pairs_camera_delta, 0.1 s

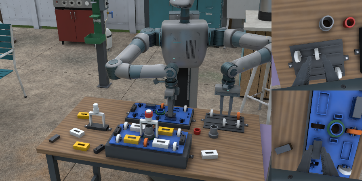R 199 127 1849, 3 90 44, 28 -43 86, 25. L 493 126 1786, 3 90 43, -96 -9 26, 32. Base. Camera 994, -4 -90 -44

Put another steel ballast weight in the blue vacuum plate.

R: position x=+0 y=+3 z=+1 rotation rx=+0.0 ry=+0.1 rz=+0.2 grip=-10 | L: position x=+1 y=+5 z=+1 | base forward=+0 left=+0 turn_left=+0.0
